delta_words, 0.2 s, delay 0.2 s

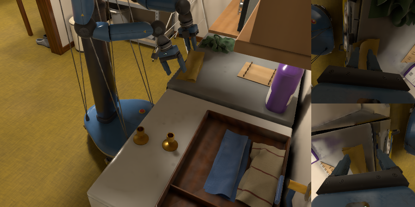R 103 733 1052, 41 88 -21, -79 47 41, 80. L 200 720 1253, 28 95 -14, 84 -31 -44, 26. Base. Camera 1610, 0 67 74, 100 0 0

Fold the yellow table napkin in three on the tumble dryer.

R right 3 down 20 away 2 tipaway 1 tipleft 1 L left 1 up 11 away 1 tipright 1 B500500500
